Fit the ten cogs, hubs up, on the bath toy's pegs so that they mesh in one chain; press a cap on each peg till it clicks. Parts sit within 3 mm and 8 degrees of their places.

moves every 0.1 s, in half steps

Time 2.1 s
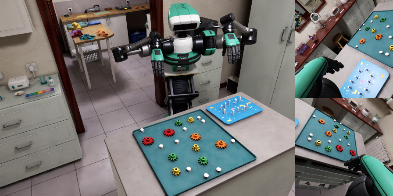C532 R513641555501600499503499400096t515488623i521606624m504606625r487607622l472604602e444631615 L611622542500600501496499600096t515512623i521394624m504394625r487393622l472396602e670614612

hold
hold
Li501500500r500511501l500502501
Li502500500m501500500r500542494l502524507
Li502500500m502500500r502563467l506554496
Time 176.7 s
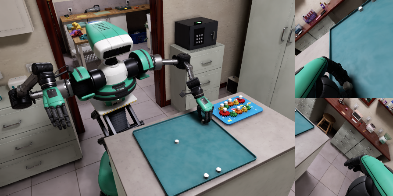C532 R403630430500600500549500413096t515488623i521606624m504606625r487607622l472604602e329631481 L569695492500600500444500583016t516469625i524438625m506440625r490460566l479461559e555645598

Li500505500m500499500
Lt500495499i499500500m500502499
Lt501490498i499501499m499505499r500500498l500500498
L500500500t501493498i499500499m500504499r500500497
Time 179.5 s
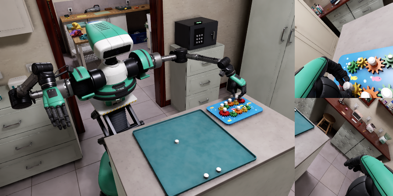C532 R403630430500600500549500413096t515488623i521606624m504606625r487607622l472604602e329631481 L629681530500600500415500553013t516468624i524439625m507441625r489457558l478459553e552637607

hold
hold
L500508500501500498500
L500516500
L500518500
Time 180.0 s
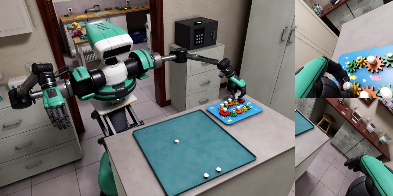C532 R403630430500600500549500413096t515488623i521606624m504606625r487607622l472604602e329631481 L629682530501600500415500553013t516468624i524439625m507441625r489457558l478459553e552638607

L499514502
L500512500
L500510500
L500508500
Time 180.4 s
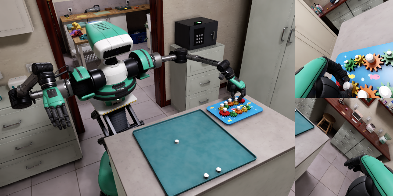C532 R403630430500600500549500413096t515488623i521606624m504606625r487607622l472604602e329631481 L629685530501600501415500553013t516468624i524439625m507441625r489457558l478459553e552638607

hold
hold
hold
L499500502t500486496i499506499m499508497
L499504502t501477492i499510497m499512494
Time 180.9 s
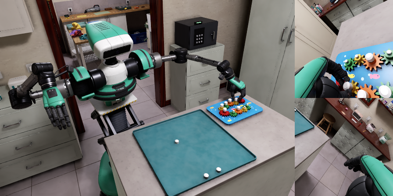C532 R403630430500600500549500413096t515488623i521606624m504606625r487607622l472604602e329631481 L629686530501600501415500553012t516468624i524440625m506441625r489457558l478459553e552638607

L500510500t502473490i498512496m499514493r500500499l501500499
L500514500i498512495r500500498
L500518500l500500499
L500520500502500501500
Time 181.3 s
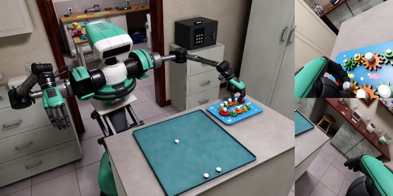C532 R403630430500600500549499413096t515488623i521606624m504606625r487607622l472604602e329631481 L629687530502600500415501553011t516467624i524441625m506442625r490458557l478459552e552638608

L500520500t502474489l500500499
L500518500
L500510500
L500500500
L500496500
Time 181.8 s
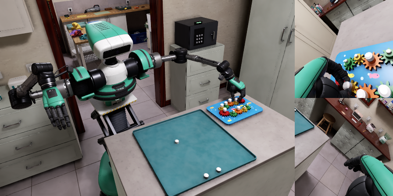C532 R403630430500600500549500413096t515488623i521606624m504606625r487607622l472604602e329631481 L629686530501600501415500553011t516467624i524440625m506442625r490458556l478459551e552638607

L500492500
hold
Lt501477491i498511496m499512494r500499499
Lt501474490i498512496m499514493
hold
Lt501480493i498509497m500510495
L500496500t500494498i499503499m501503499
L500498500t500501500i499500500m500499500
